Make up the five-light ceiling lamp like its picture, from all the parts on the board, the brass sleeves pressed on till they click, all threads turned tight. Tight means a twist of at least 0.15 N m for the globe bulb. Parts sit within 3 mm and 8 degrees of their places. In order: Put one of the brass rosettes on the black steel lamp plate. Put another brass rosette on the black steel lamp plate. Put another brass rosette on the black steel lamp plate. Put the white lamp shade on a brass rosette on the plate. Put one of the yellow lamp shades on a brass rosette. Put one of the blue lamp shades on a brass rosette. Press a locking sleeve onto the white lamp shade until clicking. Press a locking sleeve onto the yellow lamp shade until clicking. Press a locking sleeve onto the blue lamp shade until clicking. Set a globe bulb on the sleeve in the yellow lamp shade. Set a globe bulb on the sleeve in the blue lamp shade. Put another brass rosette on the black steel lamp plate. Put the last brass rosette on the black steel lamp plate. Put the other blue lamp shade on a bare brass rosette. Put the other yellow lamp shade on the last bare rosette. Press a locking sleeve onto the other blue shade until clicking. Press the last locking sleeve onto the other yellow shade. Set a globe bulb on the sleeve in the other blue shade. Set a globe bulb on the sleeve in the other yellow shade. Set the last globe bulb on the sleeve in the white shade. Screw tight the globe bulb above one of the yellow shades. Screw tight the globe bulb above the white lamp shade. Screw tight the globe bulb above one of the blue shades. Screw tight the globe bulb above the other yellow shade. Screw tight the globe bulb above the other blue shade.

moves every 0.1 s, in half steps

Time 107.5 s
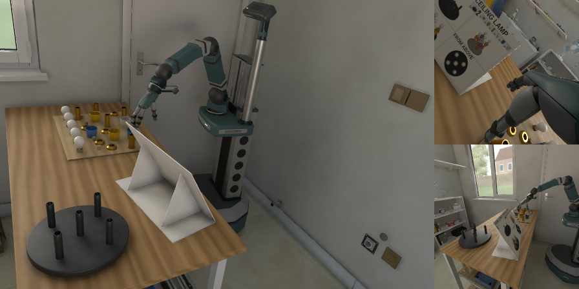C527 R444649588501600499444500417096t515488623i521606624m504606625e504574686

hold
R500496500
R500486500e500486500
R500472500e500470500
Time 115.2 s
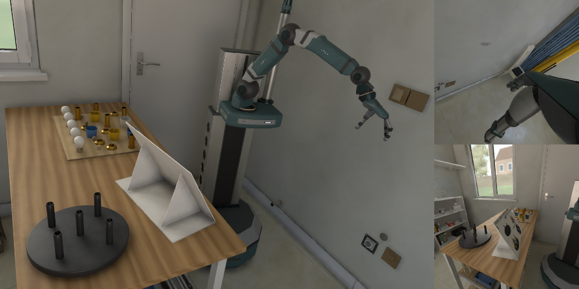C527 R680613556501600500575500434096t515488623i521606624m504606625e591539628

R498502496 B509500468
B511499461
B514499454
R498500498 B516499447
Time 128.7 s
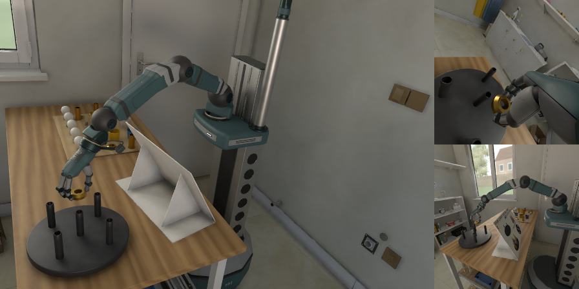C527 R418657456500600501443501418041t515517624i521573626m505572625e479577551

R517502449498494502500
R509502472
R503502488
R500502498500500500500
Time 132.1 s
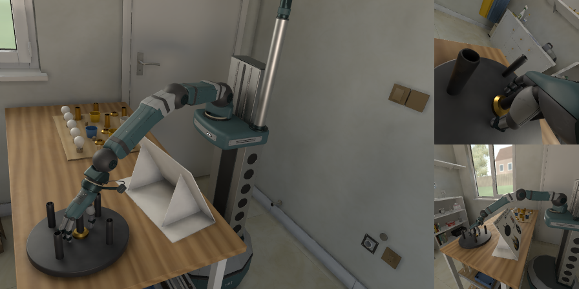C527 R421688449500600500446500416062t515508625i521588625m504583625e477599543

Rt500505500i500497500m500499500
Rt501510500i500491501m500497500
Rt501515499i500488501m500496500
Rt501511499i500491500
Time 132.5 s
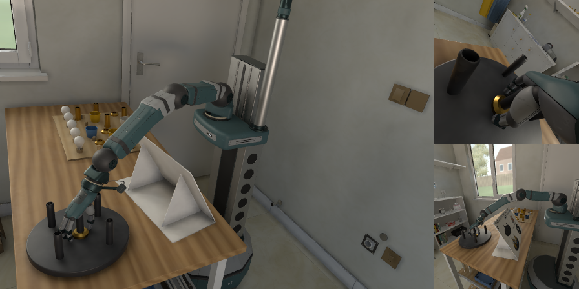C527 R421687449500600500446500416050t516516625i520582626m504580625e477599543

R500500500m500495500
R498490500t500504500
R498472500t500502500i501500500
R500448500t499492500i501507500m500507500
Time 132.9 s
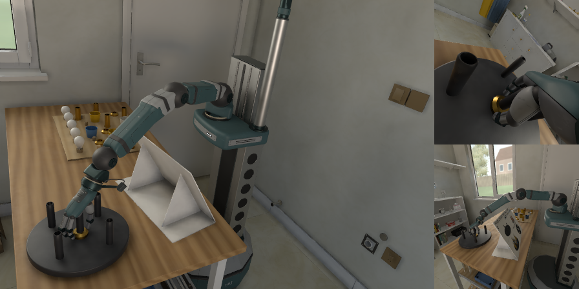C527 R421685449500600500446500416042t516519624i521577625m504576625e477597544

R500432500
R500422500t499492500i500505500
R498422504
R487428523500504500500
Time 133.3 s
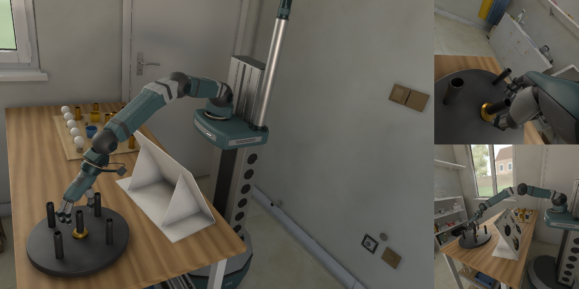C527 R421669450500600500446500416058t515510624i521583625m504583625e479587546

R473442549500508500500
R462462576500512500500
R457482596500514500500
R454494610502516500500
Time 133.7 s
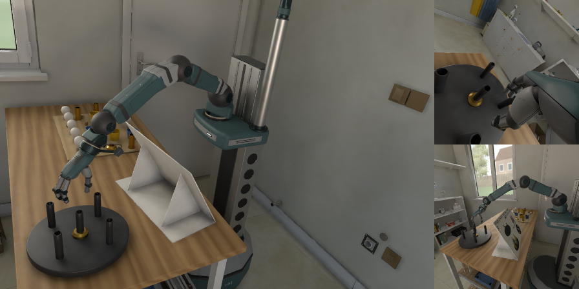C527 R414661464500600499439499421058t515510624i521583625m504583625e477573554

R454496622502518500500
R453498628502518500500
R457500630502520500500
R461500632502520498500
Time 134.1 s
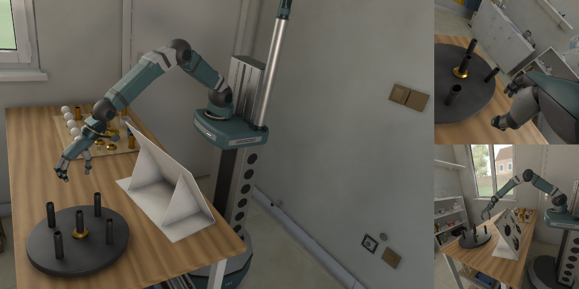C527 R404661490499600499429499430058t515510624i521583625m504583625e475561566

R463500634502520500500
R463500634500522500500
R467500634500522500500
R469500635502522498500
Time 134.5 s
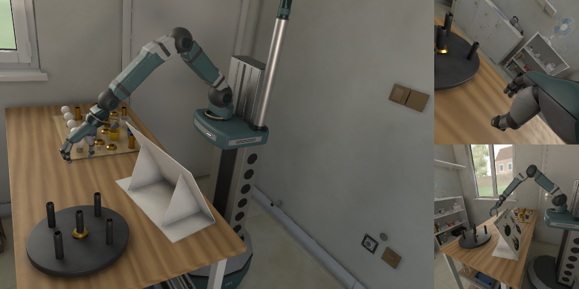C527 R397660518499600499419499442058t515510624i521583625m504583625e474553579

R471502637502522498500
R471502637502524500500
R473500637500524500500
R475500639500526500500
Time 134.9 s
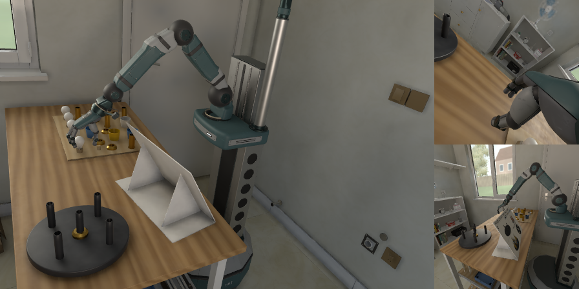C527 R391661546499600499410499457058t515510624i521583625m504583625e474548590

R477500639502526500500
R477500639502526500500
R479502639502526498500
R481502641502528500500
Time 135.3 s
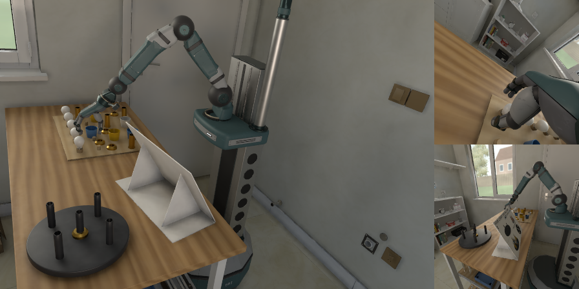C527 R387661575500600500403500475058t515510624i521583625m504583625e474545601

R483502643500528500500
R483502641500528500500
R485502641502528500500
R487504644502528500500
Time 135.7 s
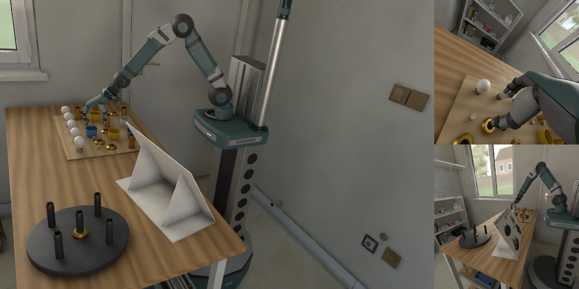C527 R384661603500600499400499496058t515510624i521583625m504583625e473545612

R489504644502528500500
R489504644502526500500
R489504644502526500500
R489506642500526500500
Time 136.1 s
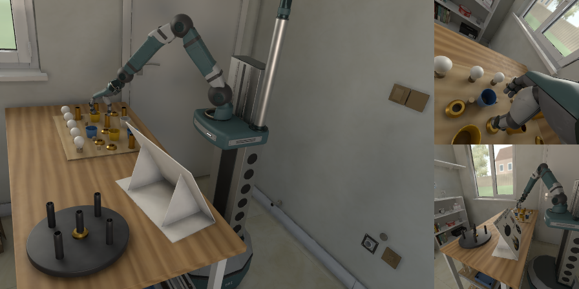C527 R381662632500600500401500516058t515510624i521583625m504583625e471546622

R491508642500526500500
R493510642500526500500
R493512644502524500500
R493512642502522500500
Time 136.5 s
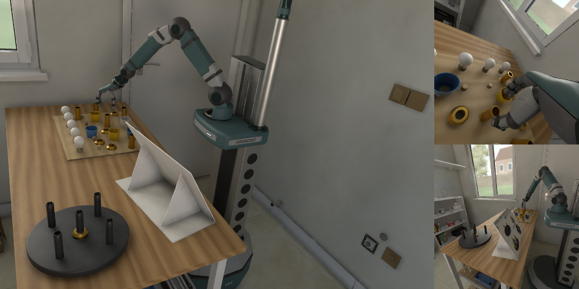C527 R379664661500600499406500534058t515510624i521583625m504583625e468551633

R495514638502522500500
R497518630502520500500
R496522622502518502500
R496528610502516502500
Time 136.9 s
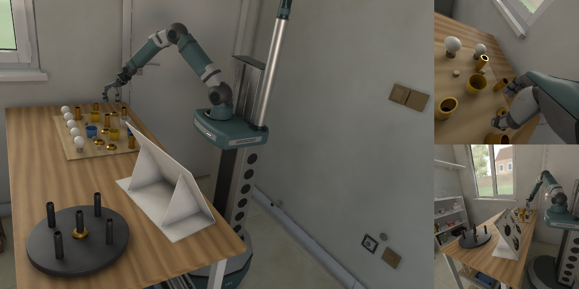C527 R378668688500600500412500548058t515510624i521583625m504583625e465559645

R497532594500514500500
R499530564500508500500
R500524536502504500500
R501514516
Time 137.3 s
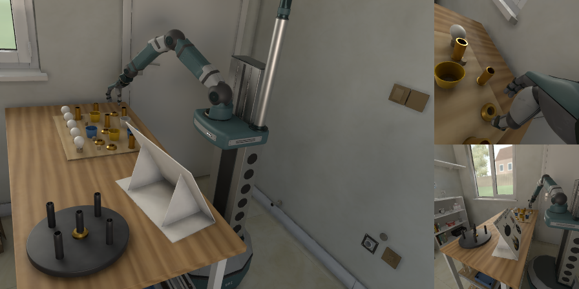C527 R377674702500600500416501554058t515510624i521583625m504583625e462567652

hold
hold
hold
R498510500
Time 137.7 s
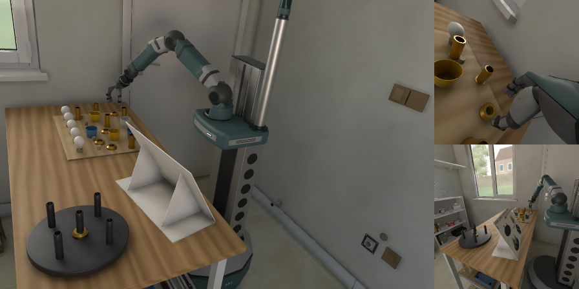C527 R377675703500600500416500554058t515510624i521583625m504583625e462568653

R498522500
R498540498
R498554498
R498558500
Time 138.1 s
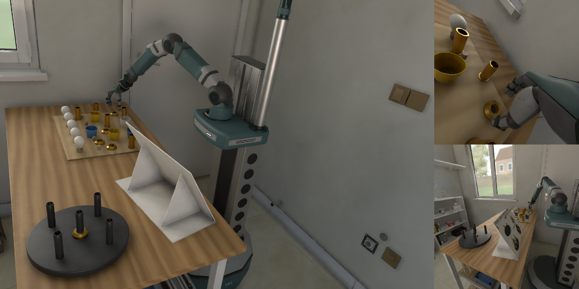C527 R377683702500600500416500554058t515510624i521583625m504583625e460573654

R498552500
R500538500
R500526500
R500514500
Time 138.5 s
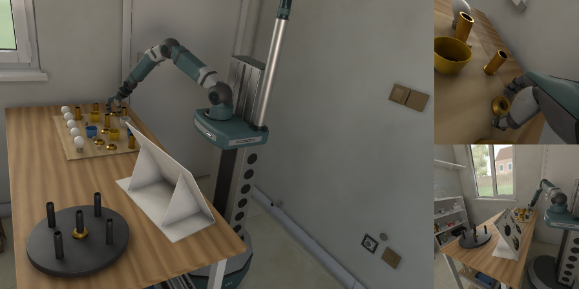C527 R377691703500600500416500554058t515510624i521583625m504583625e457579656

hold
R502500498500500500500
Rt501500500
R500500500
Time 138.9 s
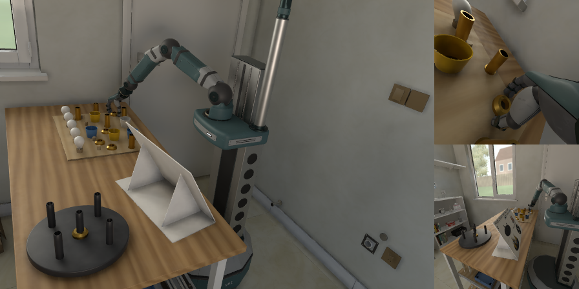C527 R377692702500600500416500554059t515510624i521584625m504583625e457579656

Rt501506500i500495500m500495500
hold
Rt500505500i500495500
Rt500504500i500495500m500496500
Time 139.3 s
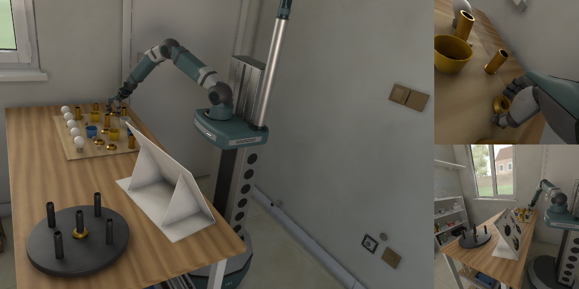C527 R377692702500600500416500554049t516515624i521579625m504579625e457579656

Rt499504500i500495500m500496500
Ri500495500m500496500
Rt500504500i500495500m500496500
Rt500499500i500499500m500499500
Rt500506499i500497499
Rt501512498i500494499m500498499
R500500500t501518497i500491498m500496499
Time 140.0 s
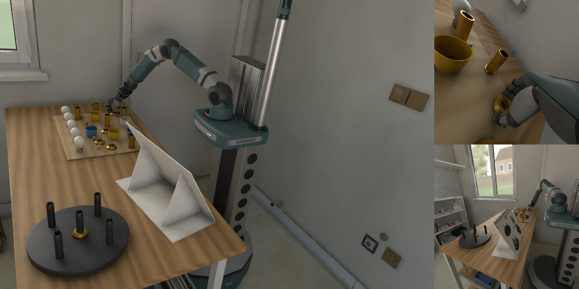C527 R377692702500600500416500554042t515517624i521574625m505575625e457579656

R500488500t501516497
R498472496t501516497i499489498m500494499
R493450476500496500500
R486436451500492500500
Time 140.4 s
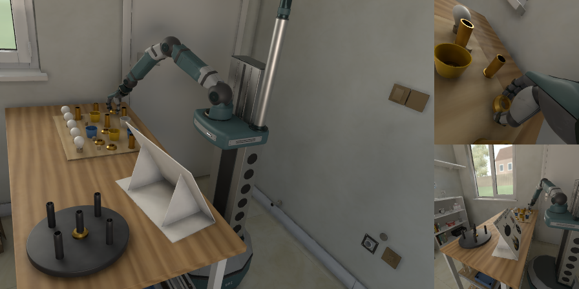C527 R376686700500600500415500553040t515519624i521574625m504575625e458575654

R484432425500488500500
R485438405500484500500
R490442391500482500500
R494446382500482500500
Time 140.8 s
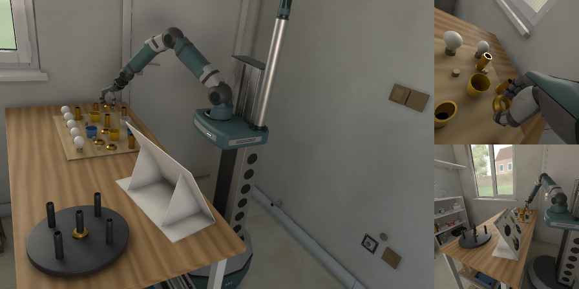C527 R373673682499600501410499543040t515519624i521574625m504574625e461562644

R501452372498480498500
R507456368498478498500
R513462368500478498500
R517466365498478500500
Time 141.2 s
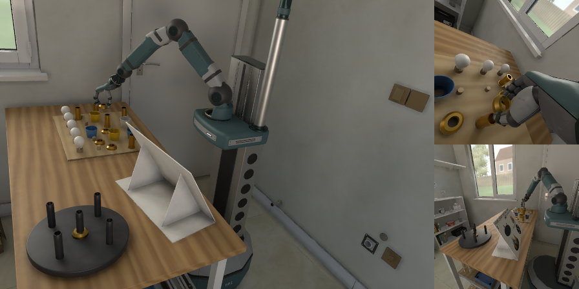C527 R375663655500600501404499529040t515519624i521574625m504574625e467552631

R521470365498478500500
R525472365498476500500
R529476363500474498500
R531480363498474498500
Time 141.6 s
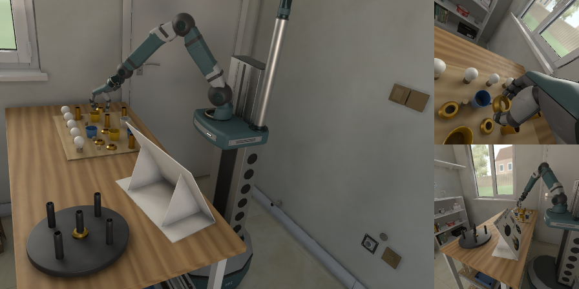C527 R381657628499600501401499511040t515519624i521574625m504574625e474544620

R533482364498474500500
R537484364498474500500
R541486362498472498500
R541490364498472498500
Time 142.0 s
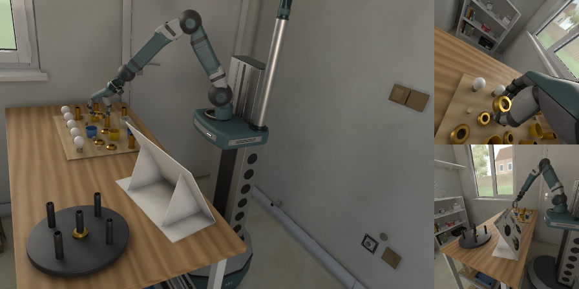C527 R389653600500600500400500492040t515519624i521574625m504574625e481539611

R543492364498472500500
R545492364498470500500
R547492362500470500500
R549494364498470500500
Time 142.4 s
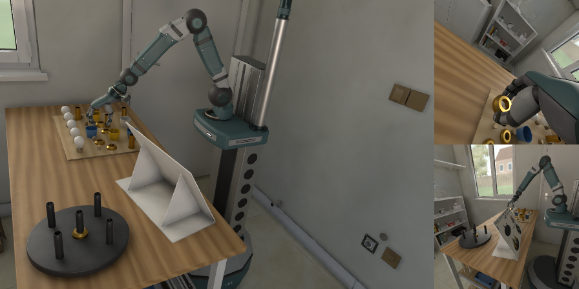C527 R399652573499600500404499471040t515519624i521574625m504574625e486538603

R549498364498470498500t500515497m500494498
R551498364498470498500
R553498365498470500500
R553500365498470500500
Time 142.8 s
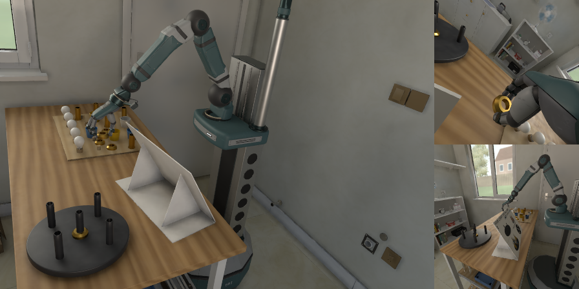C527 R409651546499600500413500451040t515518624i521573625m504574625e489538595

R555502365498472500500
R553502367498472500500
R555504367500472500500
R555504365500474498500
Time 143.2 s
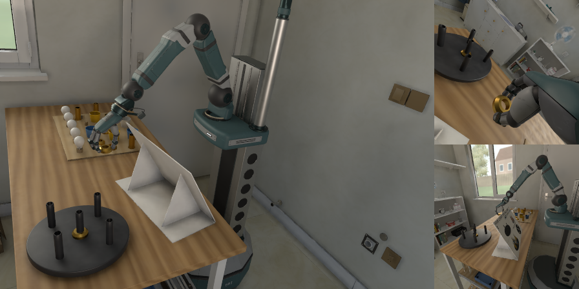C527 R420651520499600500425500433040t515518624i521573625m504574625e490541585

R555506365498476498500
R553506367498476500500
R553506367498476500500
R551506366498478500500
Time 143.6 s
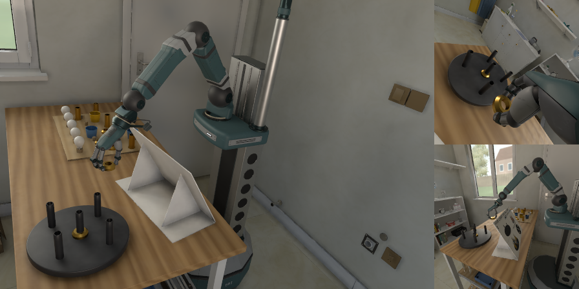C527 R431652492500600501438501421040t515518624i521573625m504574625e490547572

R549508368498480500500
R547510370498482500500
R540510376498484500500
R536510382498486500500
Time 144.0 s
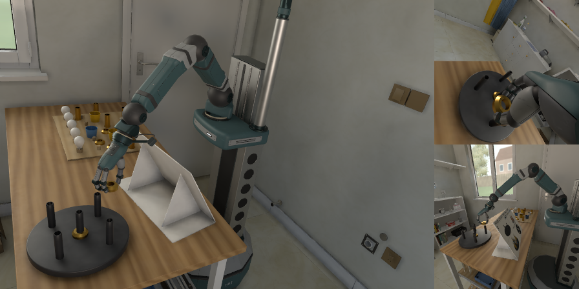C527 R441654466500600501450501414040t515518624i521573625m504574625e490558558

R530510391498488500500
R521512405498490500500
R512514431498494502500
R506514458498496502500
